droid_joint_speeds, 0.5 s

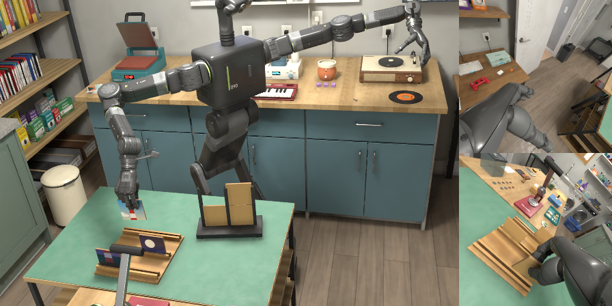R joints 99 118 -117 105 54 -45 48, 243 -652 153, 0 1 -100, 72 -69 -1, 2, tips 15 37 125, 24 54 125, 6 53 126, -10 42 56, -22 42 51. L joints -67 124 64 14 146 -93 -4, 497 573 451, -1 -74 -67, -94 -21 25, 96, tips 15 12 123, 21 -106 124, 4 -106 125, -13 -107 122, -28 -104 102. Torso joints 388. Base. Camera 1719 -1150 1215, -73 46 -50, 58 81 -9

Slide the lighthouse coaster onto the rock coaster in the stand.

[-0.11, 0.02, 0.31, -0.13, 0.93, 0.02, -1.34, 1.00, 0.000, 0.000, 0.000, 0.000, 0.000, 0.000, 0.000, 0.000, 0.000, 0.000, 0.000, 0.000, 0.000, 0.000, 0.000, -0.01, 0.00, 0.03, 0.00, -0.03, 0.00, 0.00, 0.00, 0.000, 0.000, 0.000, 0.000, 0.000, 0.000, 0.000, 0.000, 0.000, 0.000, 0.000, 0.000, 0.000, 0.000, 0.000, 0.001, 0.000, 0.000, 0.000]
